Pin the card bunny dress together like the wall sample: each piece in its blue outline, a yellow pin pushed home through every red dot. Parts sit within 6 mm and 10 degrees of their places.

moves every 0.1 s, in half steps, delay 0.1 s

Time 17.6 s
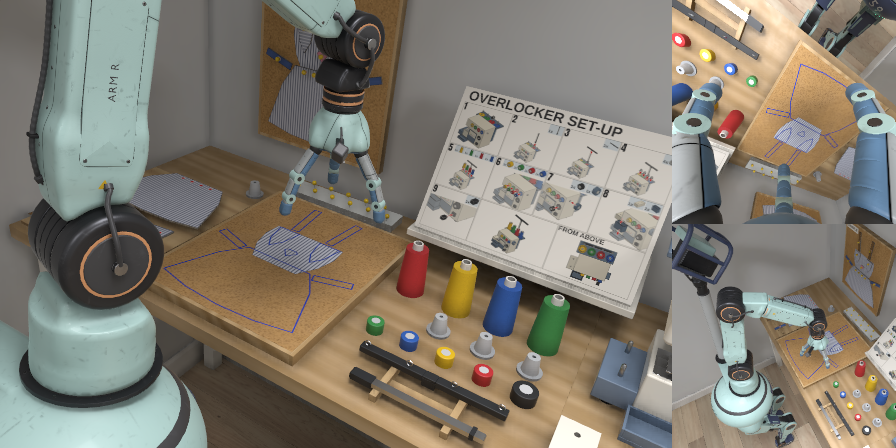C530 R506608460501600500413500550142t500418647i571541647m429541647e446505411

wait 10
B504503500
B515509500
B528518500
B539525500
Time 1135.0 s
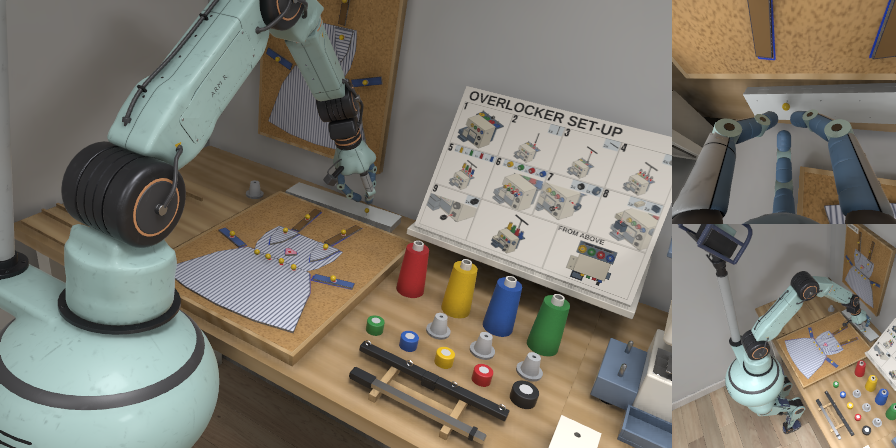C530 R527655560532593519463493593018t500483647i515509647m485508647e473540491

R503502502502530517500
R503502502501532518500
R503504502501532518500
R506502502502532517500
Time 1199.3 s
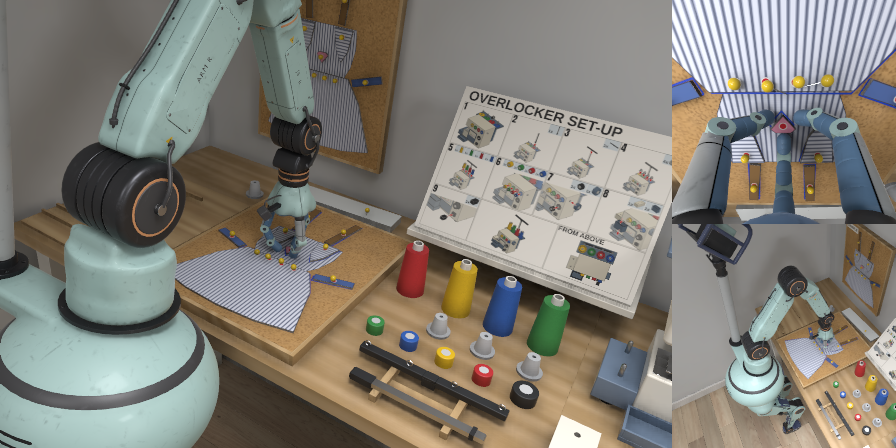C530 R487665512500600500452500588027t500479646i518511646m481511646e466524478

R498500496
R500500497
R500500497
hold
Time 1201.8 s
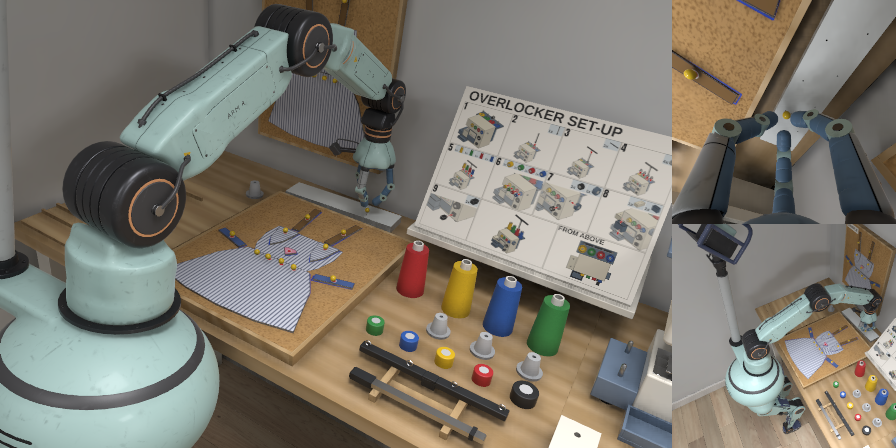C530 R530658561500600499552501585018t500483647i515509646m486508647e484558498

hold
R500510503
R500522503
R502526504503500500500
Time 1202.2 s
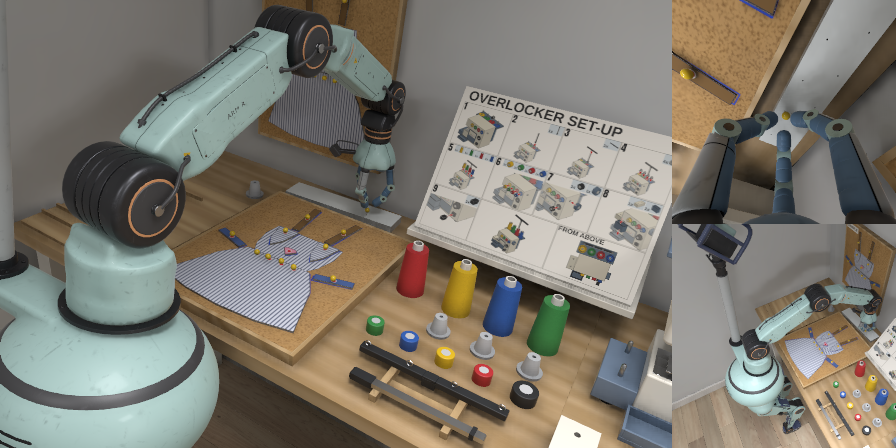C530 R530660561500600500552500586018t500483647i515509646m486508647e484559498

R502522504
R499514502
hold
R500500500
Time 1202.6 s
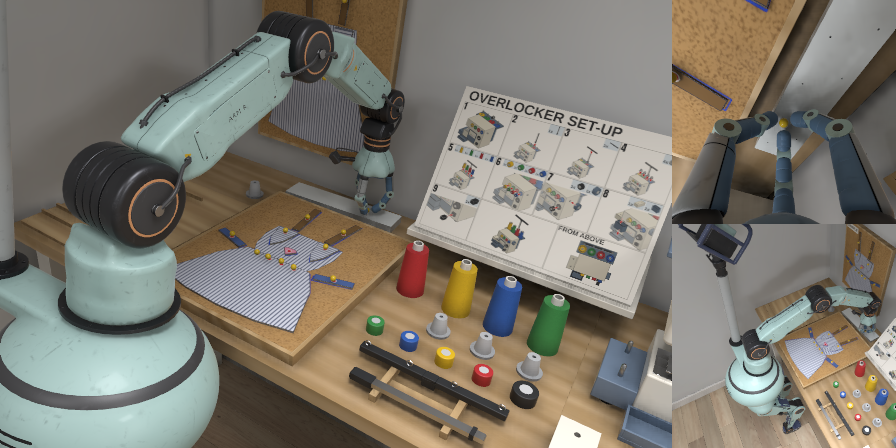C530 R530663562500600501552499586018t500483647i515509646m486508647e485560499

hold
hold
hold
hold
R498500499
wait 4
R500502500
hold
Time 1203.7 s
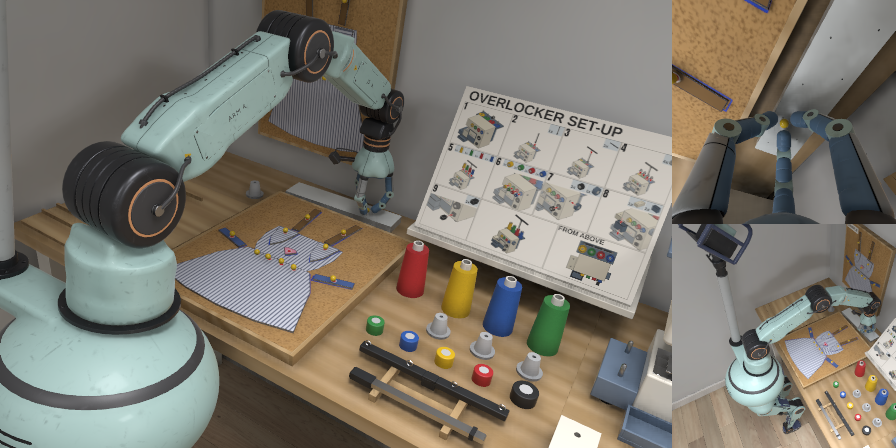C530 R530663561500600501552499586018t500483647i515509646m486508647e485560498

hold
hold
Rt500505500i496498500m505497500
hold
Rt500506500i496498500m505497500
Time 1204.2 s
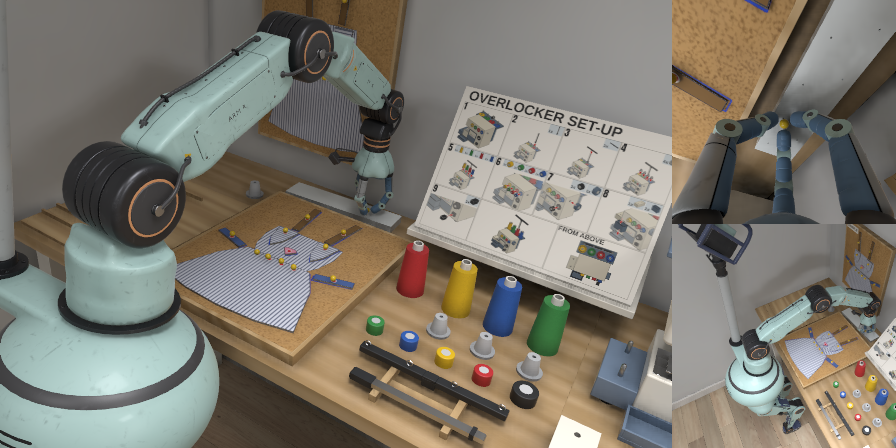C530 R530663561500600501552499586012t500487647i513508647m488507647e485560498

Rt500506500i496497500m506497499
Rt500505500i496497500m505497499
Rt500502499i499499500m502499499
Rt500504497i495497497m506496496
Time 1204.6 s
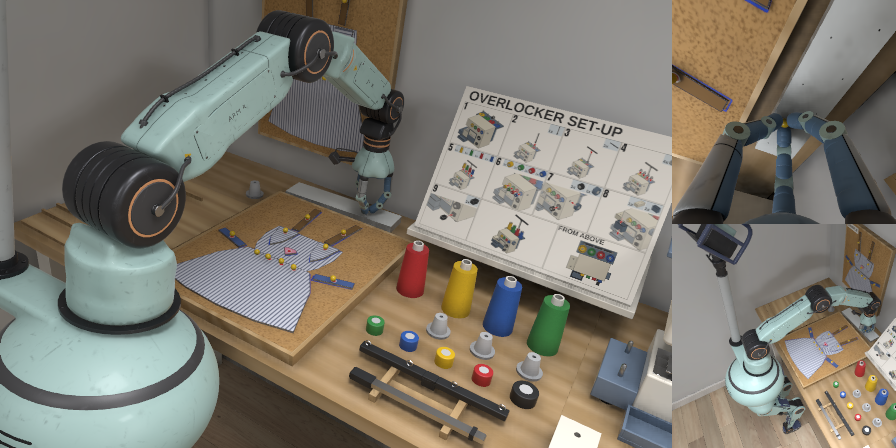C530 R530663561500600501552499586007t500490648i511506647m491506648e485560498

Rt500507495i491495494m510494493
Rt500507496m509494494
Ri492496495
hold
hold
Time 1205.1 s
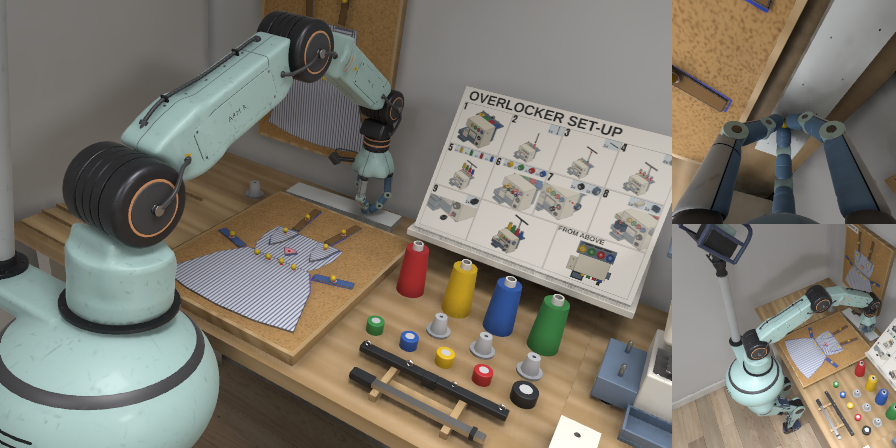C530 R530663561500600501552499586005t500490647i510506646m491505647e485560498

Rt500503499i496498498m504498498
Rt500499500i500500501m500500501
Rt500498500i502501500m498501500
Rt500496500i503502500m497502500
Ri503502499m497502499
Rt500497500
Rt500498500i501500500m498501500
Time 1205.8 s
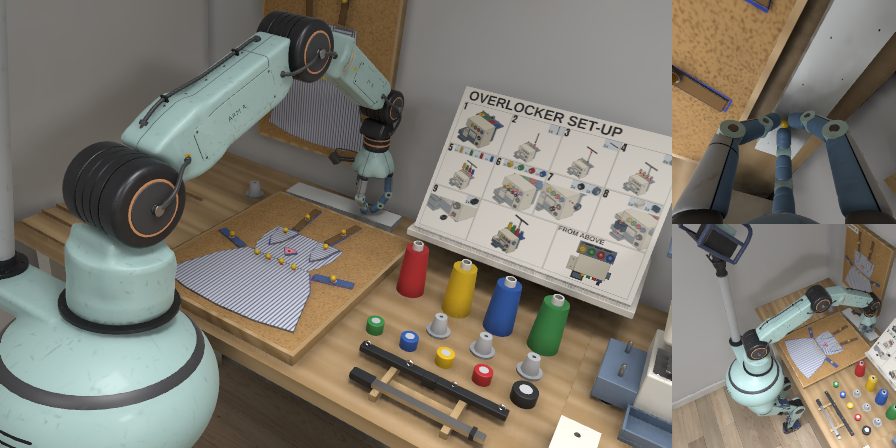C530 R530663561500600501552499586012t500486647i513508646m488507647e485560498

Rm498501500
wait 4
Rt500505500i496498500m504498500
hold
Rt500505500m504498500
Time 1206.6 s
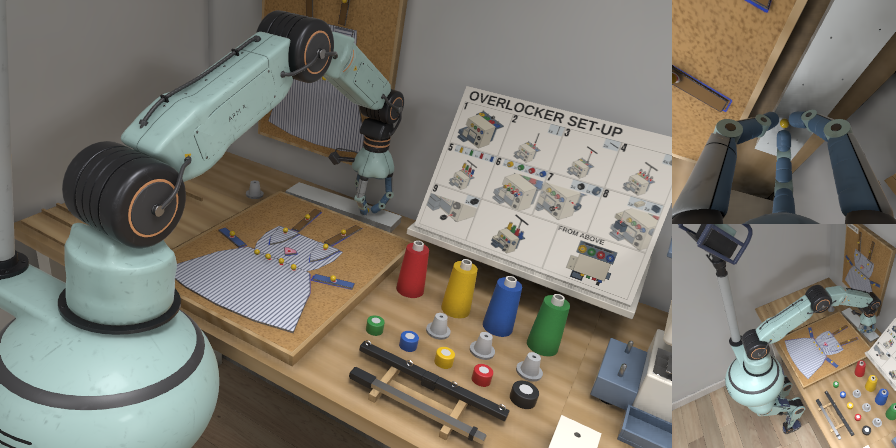C530 R530663561500600501552499586012t500487647i512507646m487507647e485560498

Rt500505500i496498500m505497500
Rt500501500i498499500
Rt500503498i497498498m504498498
Rt500506496i493496495m507496495
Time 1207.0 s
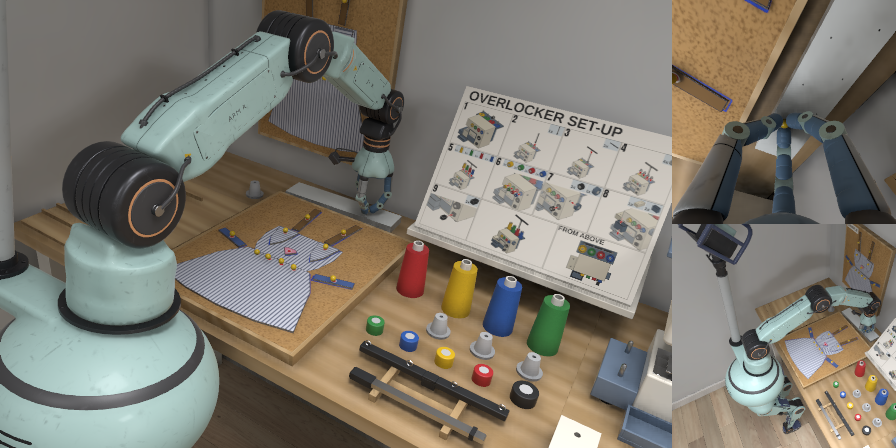C530 R530663561500600501552499586007t500489648i511506647m490506648e485560498

Rt500507496i491496495m508496494
hold
Ri492496496
hold
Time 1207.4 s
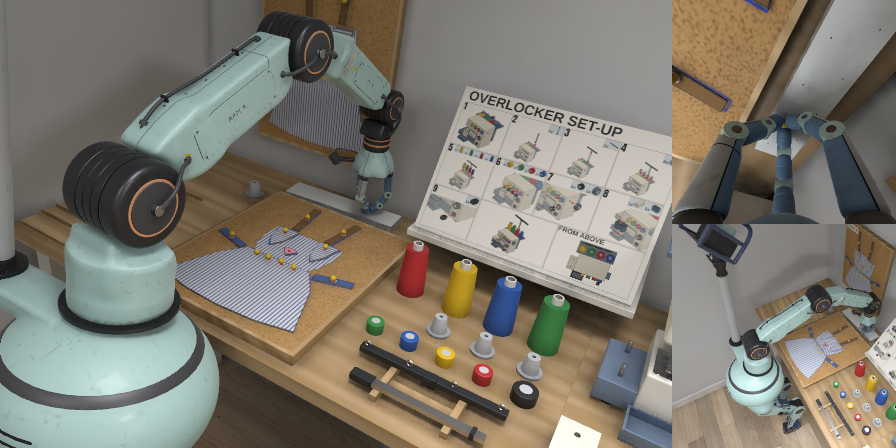C530 R530663561500600501552499586005t500491646i510505646m491505646e485560498

Rm507496496
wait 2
Rt500503499i496498498m504498498
Rt500501500i499500500m501500500
Rt500498500i502501500m498501500
Rt500496500i504502500m496502500
Rt500495500i504502500
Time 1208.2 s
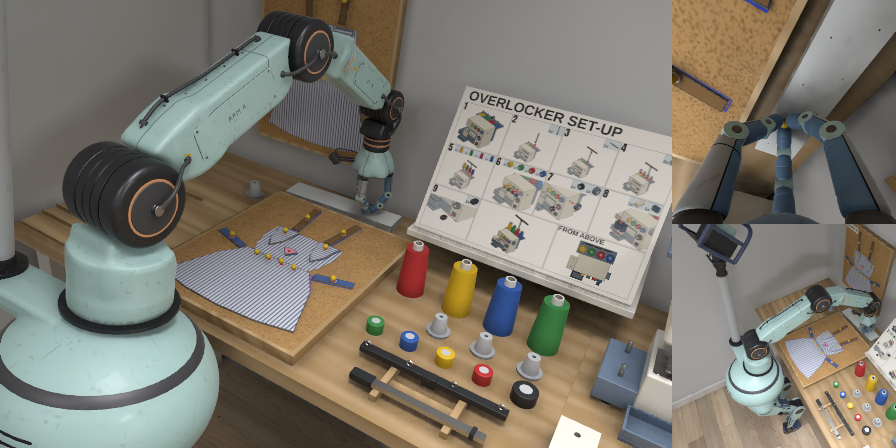C530 R530663561500600501552499586008t500489647i511506646m490506646e485560498

Ri503502500m497502500
Rt500497500
Rt500498500
Rm499501500
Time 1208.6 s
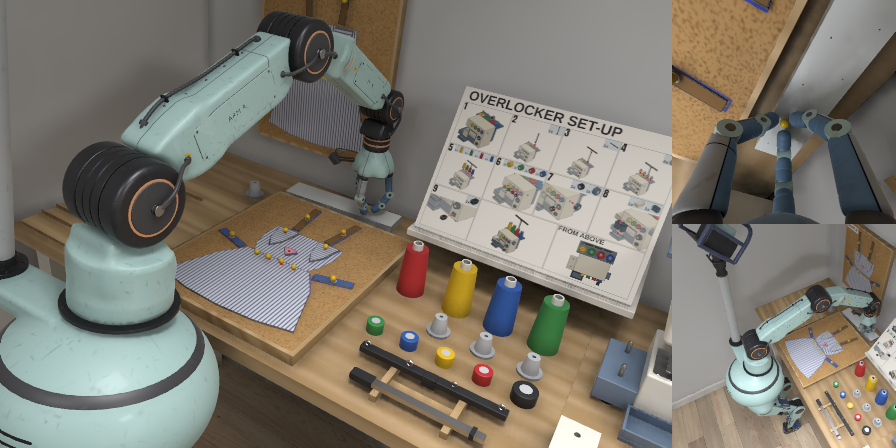C530 R530663561500600501552499586016t500484647i514508646m486508646e485560498

R498500499
hold
R498498499
hold
hold
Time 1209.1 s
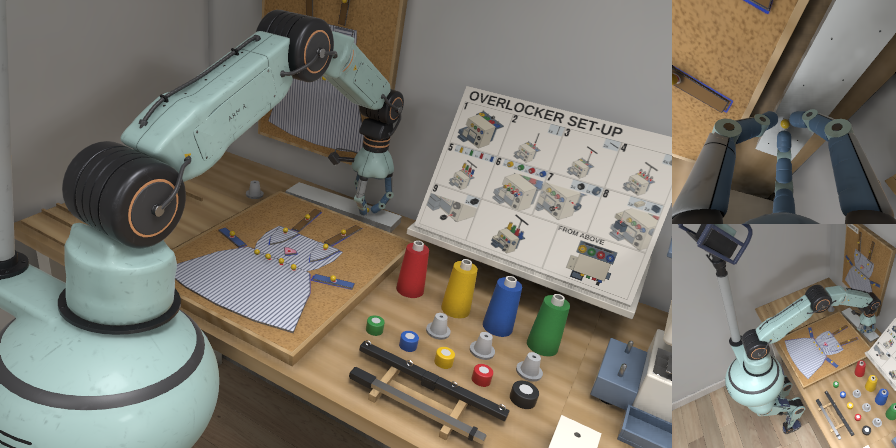C530 R530663561500600501552499586017t500483647i514508646m486509646e484560498

hold
R500502500
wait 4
Rt500505500i496498500m504498500
hold
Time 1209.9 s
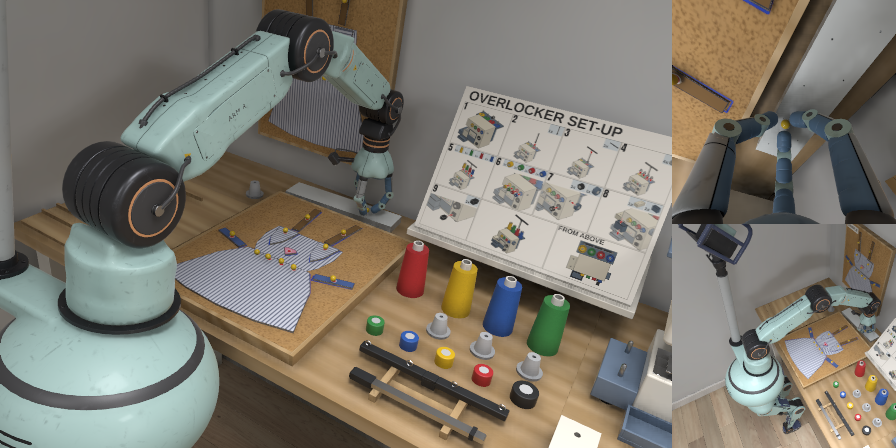C530 R530663561500600501552499586017t500483647i514508646m486509646e484560498

Rt500505500m504498500
Rt500505500i496498500m504497500
Rt500505500i496498500m504497500
Rt500505500i500501500m499500500
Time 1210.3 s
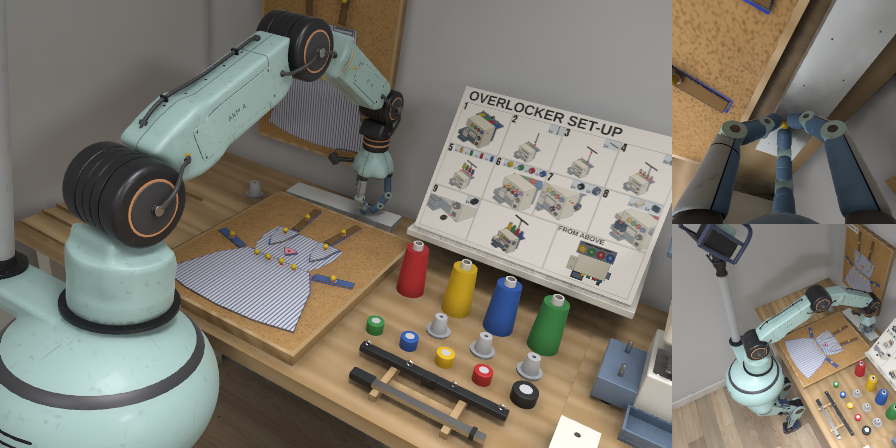C530 R530663561500600501552499586007t500490647i511506647m489506647e484560498

Rt500502498i497498498m503498498
Rt500505496i492496495m508496495
Rt500505496i490494494m510494494
Ri491495495m509495495
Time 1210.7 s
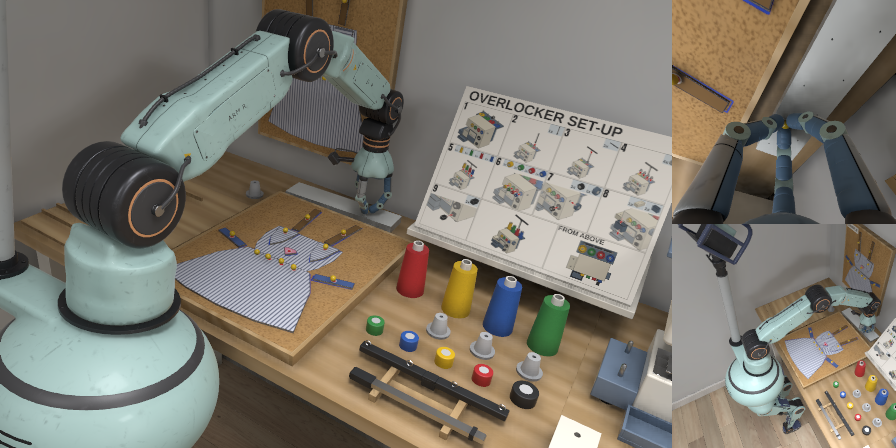C530 R530663561500600501552499586005t500491646i510506646m490506646e484560498

hold
Ri492496496
Rm509496496
hold
hold
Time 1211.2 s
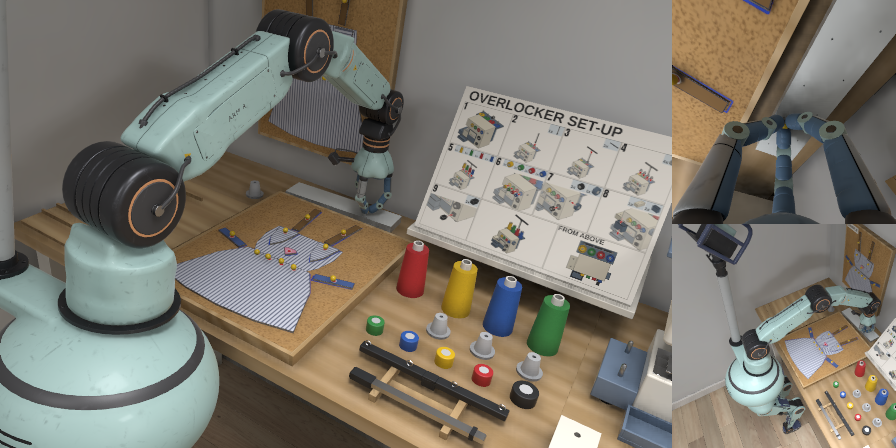C530 R530663561500600501552499586004t500491646i510505646m490505646e484560498

R501500498t500504499i493497497m507497497
R500500497t500503499i494497497m506498497
R500500497i495498498
R500500497t500502499m505499498
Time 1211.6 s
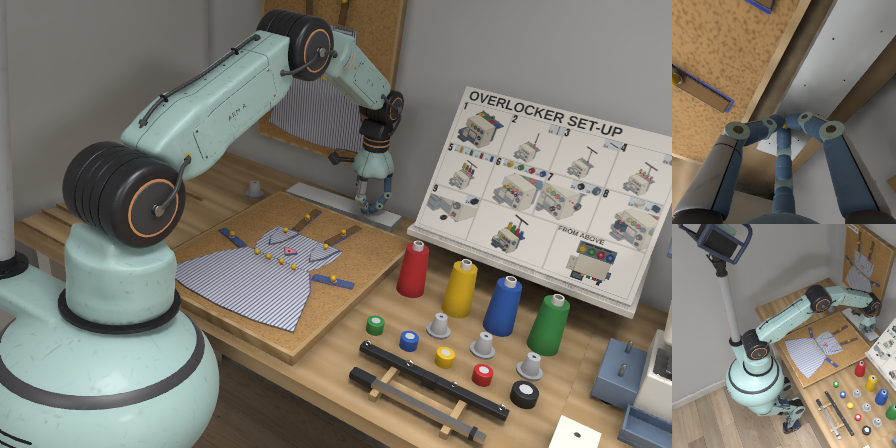C530 R530663561500600501552499586005t500491646i510505646m490506646e484559498

Ri496498498
hold
Rm504498498
hold
